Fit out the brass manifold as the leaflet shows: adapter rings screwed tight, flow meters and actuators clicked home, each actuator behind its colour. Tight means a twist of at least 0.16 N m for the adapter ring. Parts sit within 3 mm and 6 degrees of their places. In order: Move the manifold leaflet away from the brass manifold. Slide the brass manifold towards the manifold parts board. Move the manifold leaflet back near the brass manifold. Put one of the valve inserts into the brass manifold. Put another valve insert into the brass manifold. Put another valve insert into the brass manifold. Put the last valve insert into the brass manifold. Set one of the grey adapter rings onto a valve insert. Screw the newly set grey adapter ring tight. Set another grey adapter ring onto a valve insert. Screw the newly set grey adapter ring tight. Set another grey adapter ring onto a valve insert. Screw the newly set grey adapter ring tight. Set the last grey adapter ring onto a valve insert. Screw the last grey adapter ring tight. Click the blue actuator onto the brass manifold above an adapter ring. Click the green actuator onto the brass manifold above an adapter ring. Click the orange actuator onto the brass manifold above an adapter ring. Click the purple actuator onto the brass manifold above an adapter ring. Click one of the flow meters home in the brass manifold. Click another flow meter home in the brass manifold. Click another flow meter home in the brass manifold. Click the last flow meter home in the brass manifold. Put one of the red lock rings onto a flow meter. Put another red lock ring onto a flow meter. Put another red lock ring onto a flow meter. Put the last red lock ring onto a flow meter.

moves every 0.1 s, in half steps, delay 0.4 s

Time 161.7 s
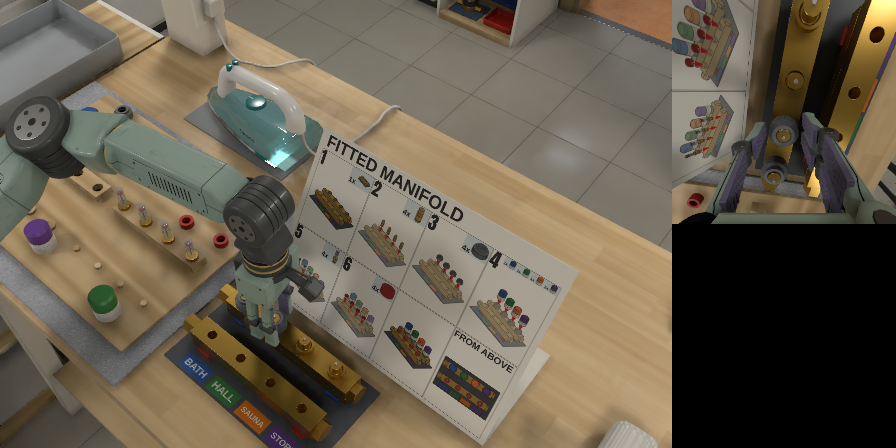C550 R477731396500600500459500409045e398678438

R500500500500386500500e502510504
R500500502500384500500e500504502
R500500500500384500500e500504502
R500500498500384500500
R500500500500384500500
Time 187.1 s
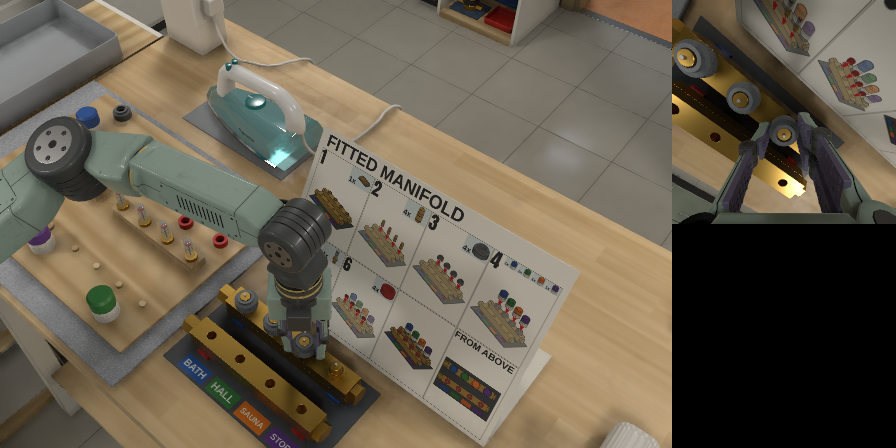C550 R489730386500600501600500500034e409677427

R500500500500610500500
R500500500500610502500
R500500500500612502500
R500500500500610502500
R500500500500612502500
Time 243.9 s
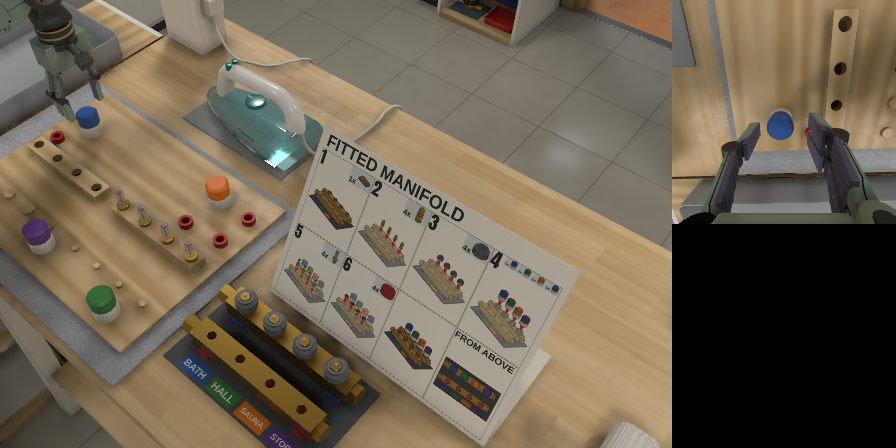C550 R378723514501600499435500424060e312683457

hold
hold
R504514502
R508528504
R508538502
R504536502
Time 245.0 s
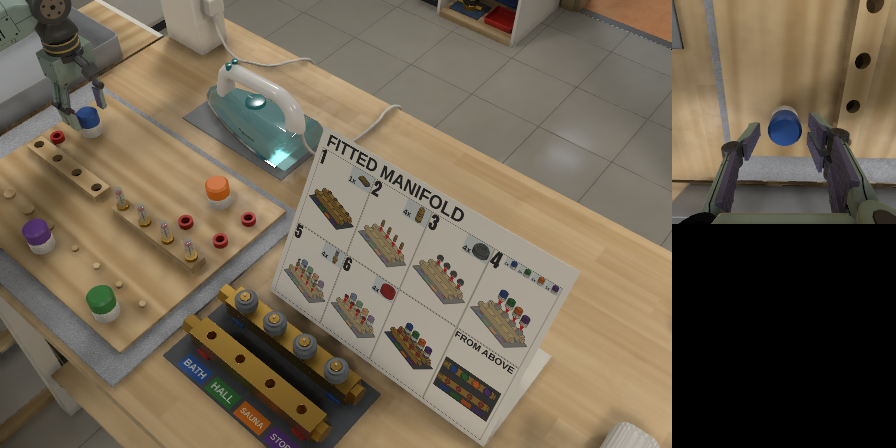C550 R378732516500600500437500422060e311687458

R500500500500500500460
R500500500500500500460
R500500500500500500460
R500500500500500500460
R500500500500500500460
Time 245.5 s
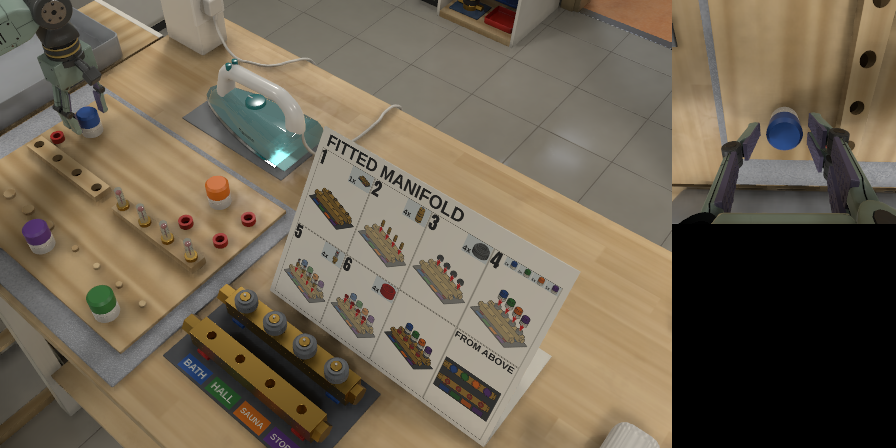C550 R377733516500600500437500422060e311688458

R500500500500500500490
R500500500500500500490
R500500500500500500490
R502488498
R502468496
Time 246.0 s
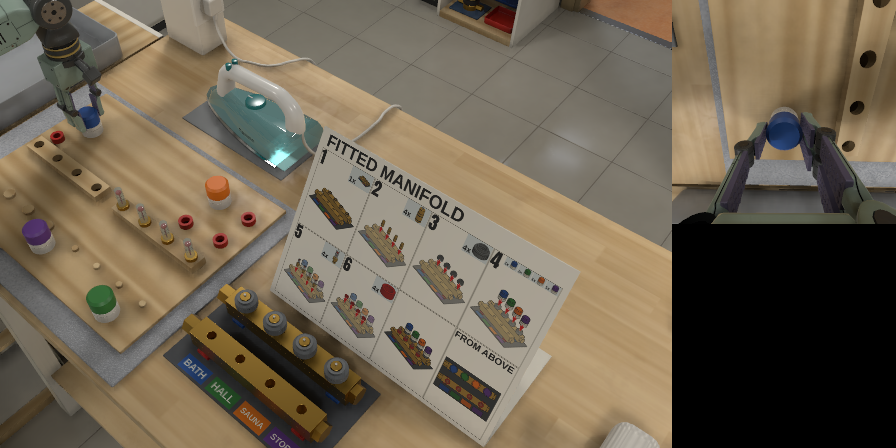C550 R377733516500600500437500422040e311688458

R514452482
R534448458
R552456436
R564464422
R568472416
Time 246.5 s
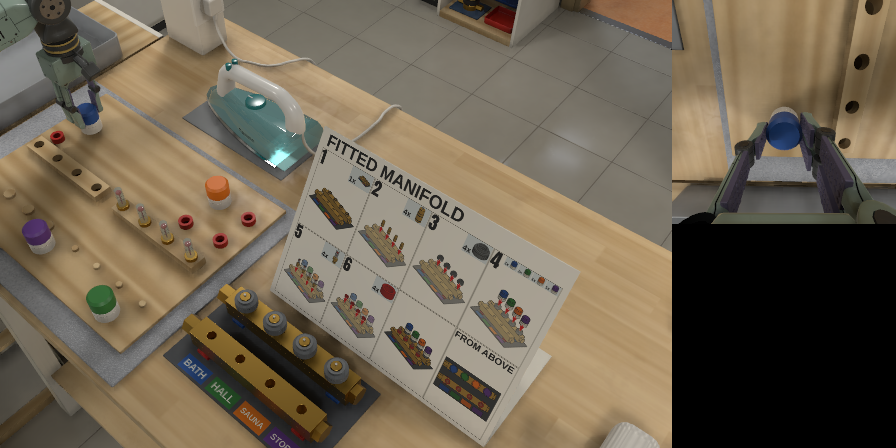C550 R378729516500600500437500422040e311687457

R572476412
R572480412
R570482414
R570484412
R570486412
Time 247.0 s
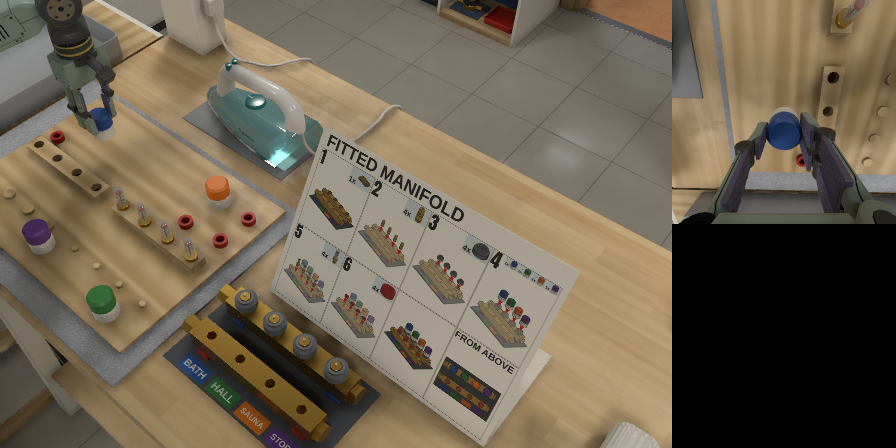C550 R392719498500600501437500422040e314680456

R572488412
R572488412
R572490412
R572490412
R572492410
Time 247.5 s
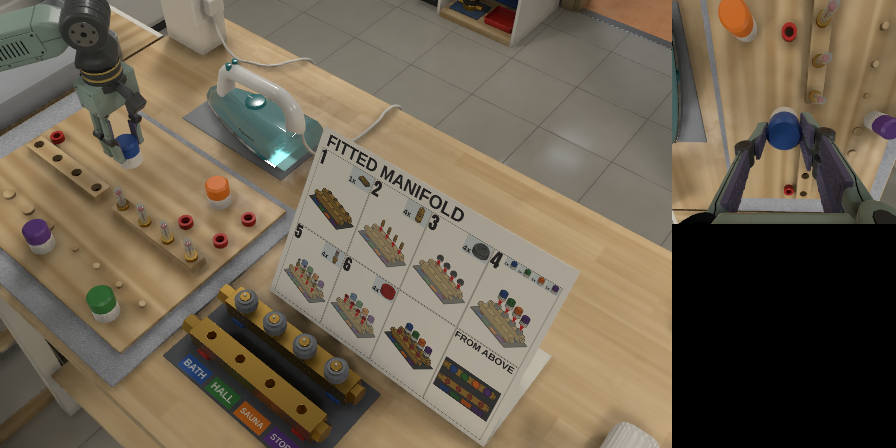C550 R410715475499600501437500422040e323675457

R572492412e570494500
R572494412e578508504
R572496412e582506498
R572496410
R572496410
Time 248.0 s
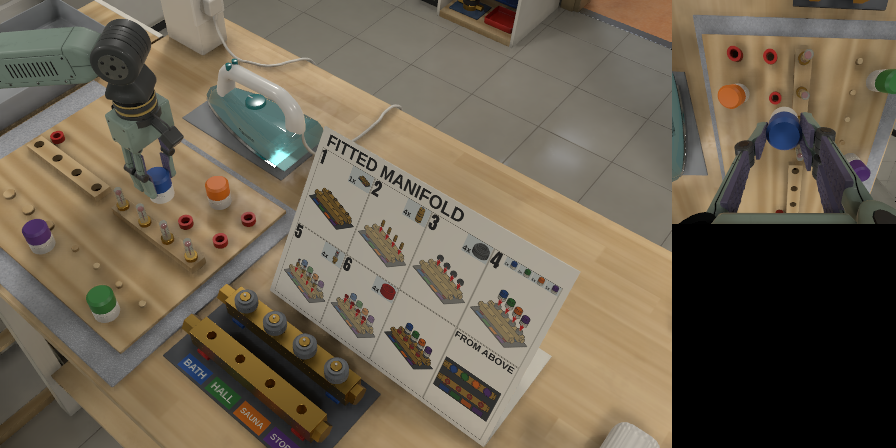C550 R428713452499600500437500422040e338670457

R572498412e590512486
R572502414e592520484
R570506414
R568508416
R556512428
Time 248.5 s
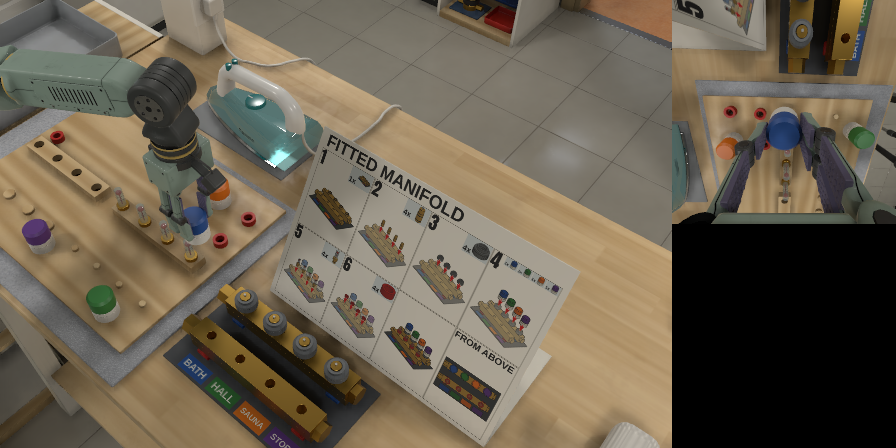C550 R446712428499600500437500422040e360669454

R542516448
R524516470
R510508488
hold
hold
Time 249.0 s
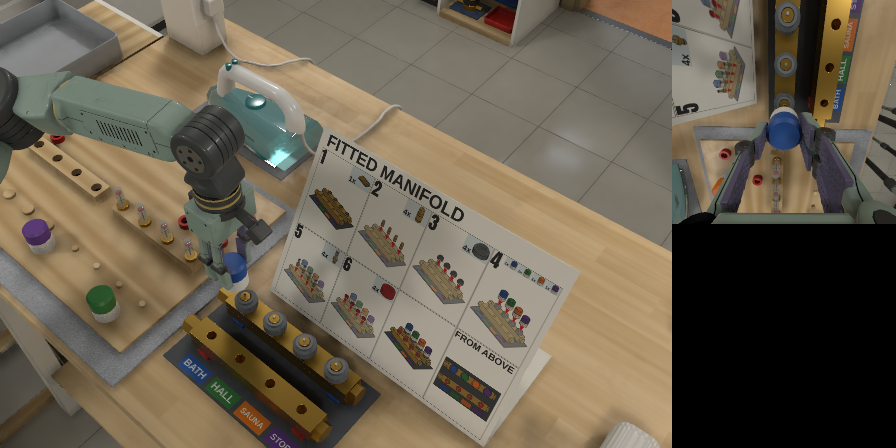C550 R463714408499600500437500422040e382671446

hold
R500512506
R500524510
R500528510
R500524504
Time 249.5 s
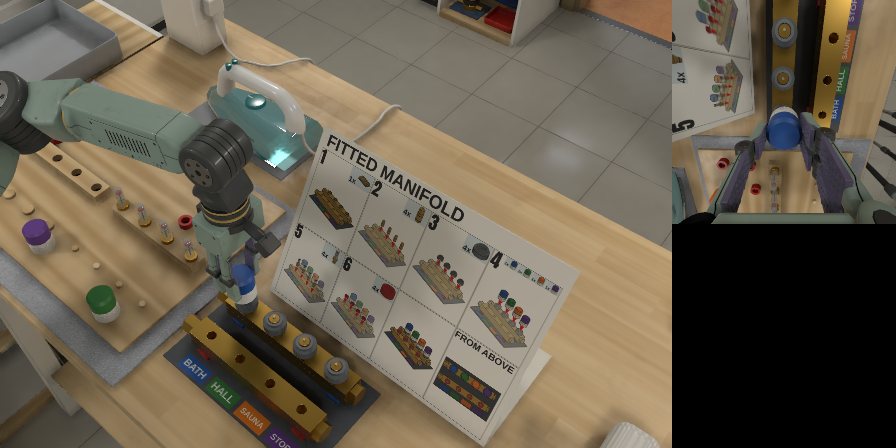C550 R465716405500600500437500422040e385671445

R500520500
R500522500
R502524500
hold
hold
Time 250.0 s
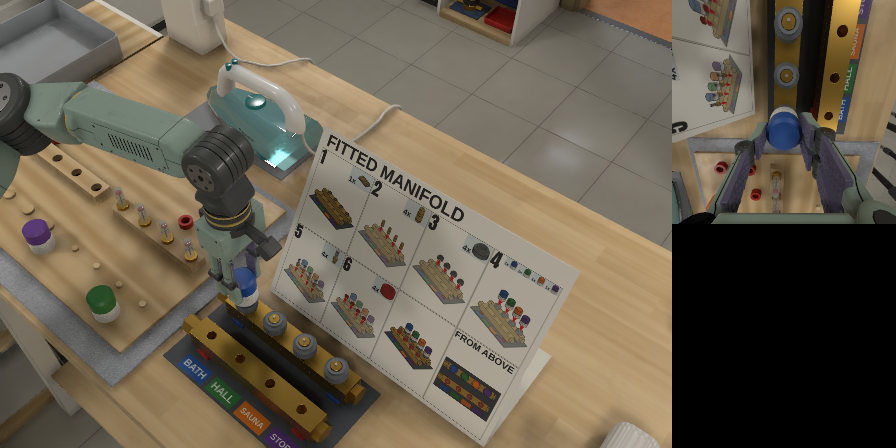C550 R465720407500600500437500422040e385673446

hold
R498506502
R498502502500500500516
R498500502
hold
hold
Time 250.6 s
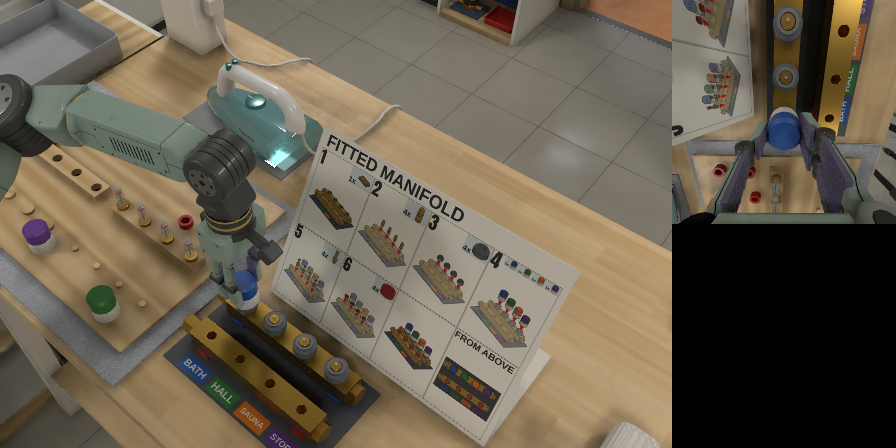C550 R465721406500600500437500422040e385674446

hold
hold
R500496500
R500478500
R498458500500500500504
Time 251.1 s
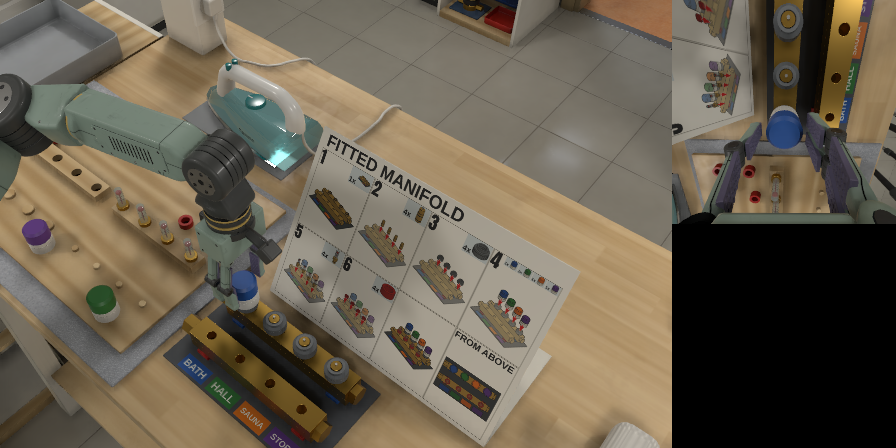C550 R465721406500600500437500422056e385674446

R488450500
R474456500
R444474502
R416488502500502500500
R398500504
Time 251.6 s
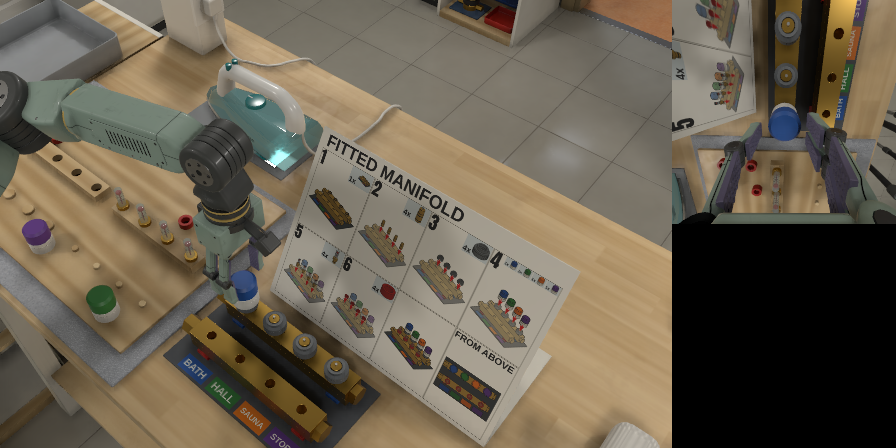C550 R465716406500600500437500422057e385672445

R396506502
R394514502
R390520502
R394524502
R394528502
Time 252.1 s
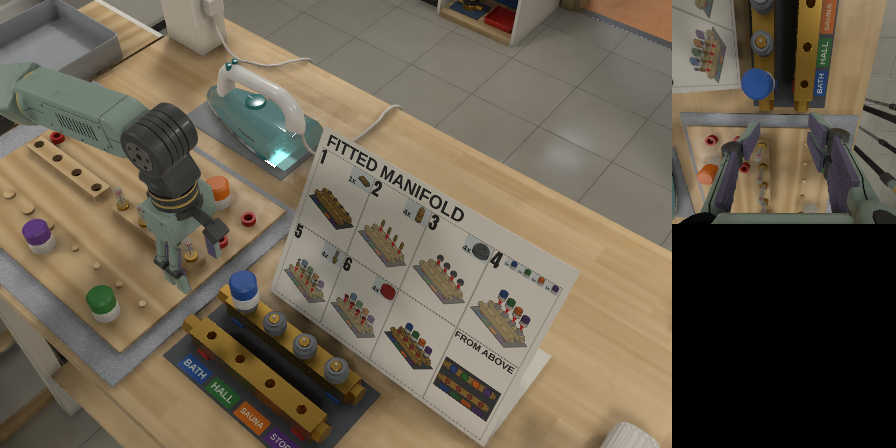C550 R446711407501600500436501423060e371668450

R400532502
R412536502
R434538502498502502500
R460534500
R482522500
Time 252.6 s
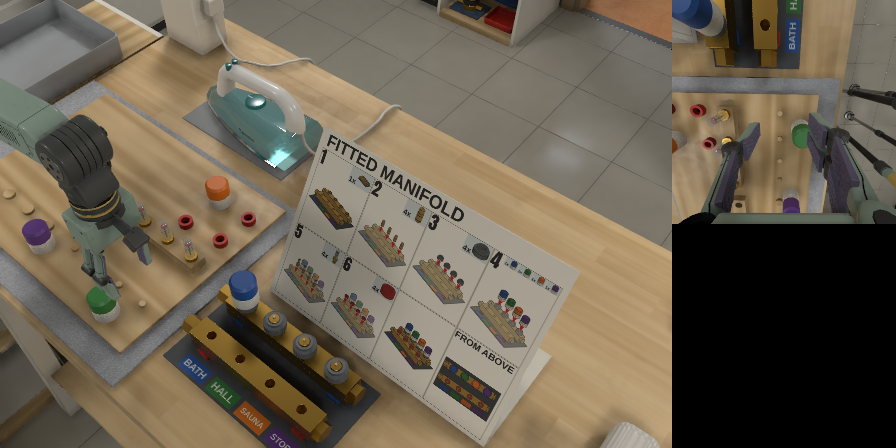C550 R419717408501600500436501423060e347672457

hold
hold
hold
R500516500
R502532498
